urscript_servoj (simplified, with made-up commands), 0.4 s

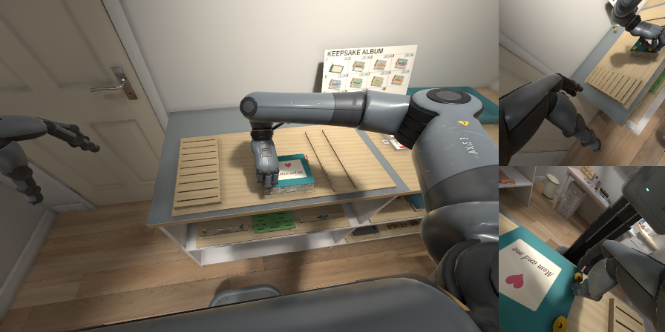R joints 75 50 -78 100 120 -96 -118, 452 -114 79, 0 3 -100, -100 -1 0, 28, tips 16 24 123, 26 69 124, 6 69 124, -13 40 67. L joints 67 146 -64 136 -48 46 164, 373 295 307, 0 1 -100, -94 34 0, 96, tips 17 13 122, 29 -106 123, 6 -107 125, -18 -107 121. Torso joints 676. Base. Head -8 52. Camera 125 -10 574, 61 -9 -79, -14 -99 0
right: servoj([1.3163, 0.8810, -1.3630, 1.7423, 2.0870, -1.6755, -2.0528])
right: rq_move(180)
right: set_thumb([0.016, 0.024, 0.123])
right: set_index([0.026, 0.069, 0.124])
right: set_middle([0.006, 0.069, 0.124])
right: set_ring([-0.013, 0.040, 0.067])
left: servoj([1.1639, 2.5435, -1.1187, 2.3801, -0.8451, 0.7998, 2.8579])
left: rq_move(0)
left: set_thumb([0.017, 0.013, 0.122])
left: set_index([0.029, -0.106, 0.123])
left: set_middle([0.006, -0.107, 0.125])
left: set_ring([-0.018, -0.107, 0.121])
set_torso([0.676])
set_base([0.000, 0.000, 0.0000])
set_head([-0.1386, 0.9060])

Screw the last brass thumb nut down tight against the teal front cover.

right: servoj([1.3333, 0.8193, -1.3906, 1.7389, 2.0098, -1.7681, -2.2080])
right: rq_move(179)
right: set_thumb([0.016, 0.025, 0.123])
right: set_index([0.025, 0.069, 0.124])
right: set_ring([-0.013, 0.040, 0.066])
left: servoj([1.1638, 2.5430, -1.1221, 2.3801, -0.8449, 0.7982, 2.8556])
set_base([0.000, 0.000, -0.0002])
